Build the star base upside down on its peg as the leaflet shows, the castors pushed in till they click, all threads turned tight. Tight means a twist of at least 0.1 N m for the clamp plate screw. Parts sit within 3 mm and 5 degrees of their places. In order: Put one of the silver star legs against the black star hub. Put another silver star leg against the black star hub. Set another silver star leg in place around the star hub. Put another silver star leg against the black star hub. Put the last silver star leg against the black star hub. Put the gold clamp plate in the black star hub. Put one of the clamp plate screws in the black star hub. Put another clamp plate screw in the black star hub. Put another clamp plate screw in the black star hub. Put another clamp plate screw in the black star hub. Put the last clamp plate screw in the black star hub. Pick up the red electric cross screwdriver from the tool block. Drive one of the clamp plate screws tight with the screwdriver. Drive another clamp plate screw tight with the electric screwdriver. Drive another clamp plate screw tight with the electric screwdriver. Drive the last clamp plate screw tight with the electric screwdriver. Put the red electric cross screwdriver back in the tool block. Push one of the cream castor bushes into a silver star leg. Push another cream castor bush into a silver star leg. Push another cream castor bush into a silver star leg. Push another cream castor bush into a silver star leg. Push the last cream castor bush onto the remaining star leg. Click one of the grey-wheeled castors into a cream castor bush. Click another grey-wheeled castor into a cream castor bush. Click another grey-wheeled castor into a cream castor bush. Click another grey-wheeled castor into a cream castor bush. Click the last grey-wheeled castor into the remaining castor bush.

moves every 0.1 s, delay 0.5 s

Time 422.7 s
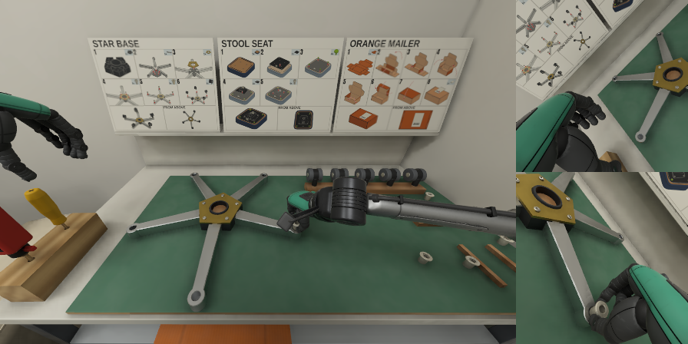C533 R525596331505599511465492593004t516532624i516559625m507545564r490543557l478541552e610542270 L409541318500600499480499402062t515492624i521415626m504415625r488414622l473412609e372535229 E500520

R500500499500500501500t500504499m500500502
R500501499499500503500
R500503499
R500504499
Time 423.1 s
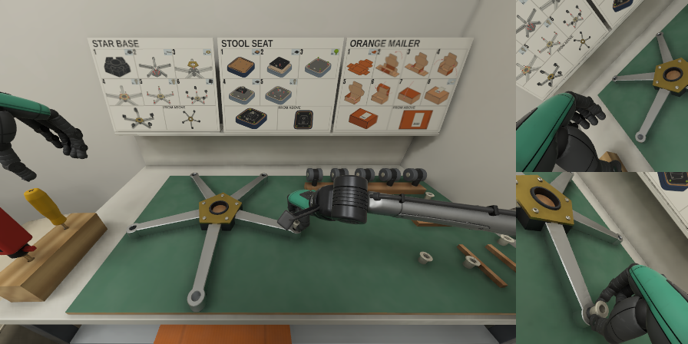C533 R525596332505599511465491593005t516532624i516559626m507545564r489543556l478541552e610542269 L409541318500600499480499402062t515492624i521415626m504415625r488414622l473412609e372535229 E500520

hold
R500501500
Rm500500501r500500501
Rt500505499i501495498
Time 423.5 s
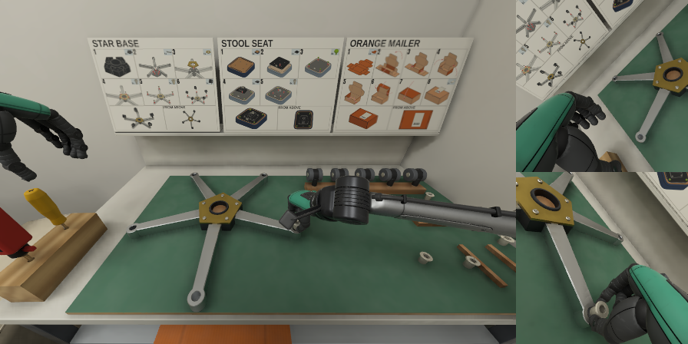C533 R525596331502599510466491594005t516532624i516559626m507545566r490542558l479540553e611542269 L409541318500600499480499402062t515492624i521415626m504415625r488414622l473412609e372535229 E500520

Rt500507498i501493497m499500500r501500500
R500498500t500508498i501492497m500500498r500501498l500501499
R500495500t500510497i501492497m500500497l500501498
Rt500508498i501493498r499501498
Rt500504499i500496499r500500499e500495500
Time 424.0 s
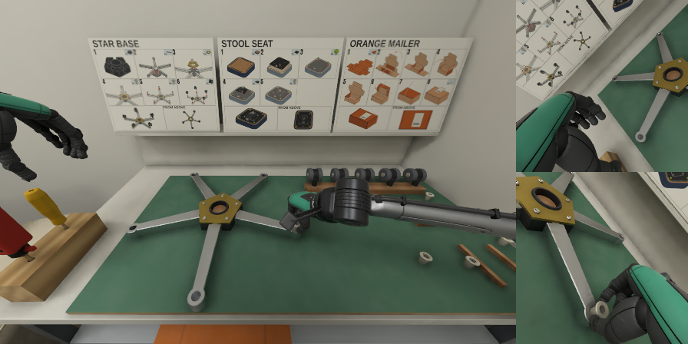C533 R525597331502599510466491594005t516532624i516559626m507545566r490542559l479540553e611543269 L409541318500600499480499402062t515492624i521415626m504415625r488414622l473412609e372535229 E500520

R500499500m500500501r500499501l500500501
Rm500500502
Ri501495499l501499502
R500501501
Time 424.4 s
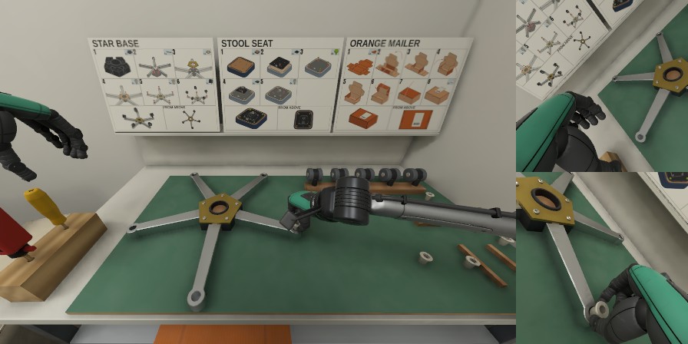C533 R525596331502600510466492594004t515532624i516558625m507545565r490543558l478541553e611543269 L409541318500600499480499402062t515492624i521415626m504415625r488414622l473412609e372535229 E500520

R499503501500500499500
R499503501
R500503500
hold
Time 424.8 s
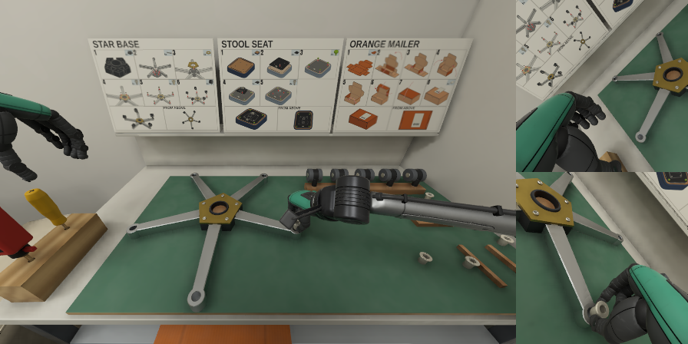C533 R525596331502599510466491594005t515532624i516559625m507544565r490542558l478541553e611542269 L409541318500600499480499402062t515492624i521415626m504415625r488414622l473412609e372535229 E500520

Rt501506499m500500501r500500501
Rt501507499i501494498m499500500r500501500l500500499
Rt501508498i501492497m500500499r500501499l500501499
Rt501509498i501491497m500500498r500501498l500501498
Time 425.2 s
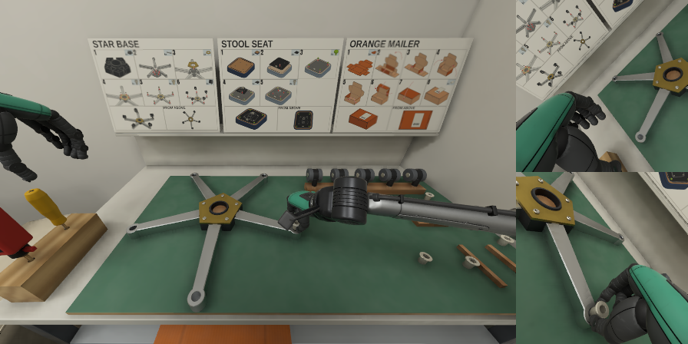C533 R525597332503599510466492594005t515532624i516559625m507545566r490542559l479540554e610542269 L409541318500600499480499402062t515492624i521415626m504415625r488414622l473412609e372535229 E500520

R500499501t501510497i501490497m500500498r500501498
R500496501m500500498
R500496500t501509497i501492497r500500499
Rt501505499i501495499
Rt501504499i501496499m500500501r500499501l500500501
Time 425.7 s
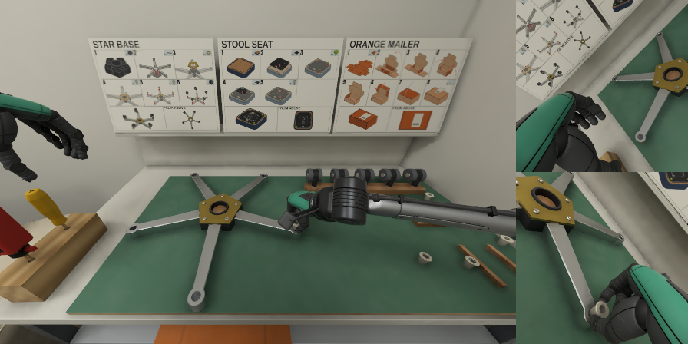C533 R525597332503599510466492594004t515532624i516559625m506545566r490542559l478541553e611542270 L409541318500600499480499402062t515492624i521415626m504415625r488414622l473412609e372535230 E500520

Rm500500502
Rm500500503r500499502l501499502
R501501500t500504499
R501503499
